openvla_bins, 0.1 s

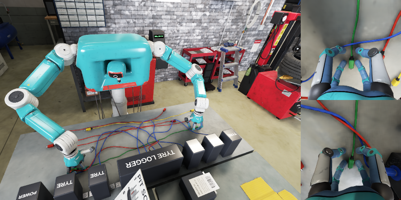R -370 346 765, -5 80 60, -34 55 -76, 36, tips 0 -25 123, 25 0 124, 0 25 124, -25 0 123. L 299 190 1035, -6 80 59, -93 -26 26, 36, tips 0 24 124, 25 0 123, 0 -25 123, -24 0 123. Base. Camera 1591, 6 -80 -60

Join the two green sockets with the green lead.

128 128 128 130 128 127 74 128 128 128 128 128 128 128 128 128 128 128 128 129 128 128 128 128 128 73 128 128 128 128 128 128 128 128 128 128 128 128 128 128 128
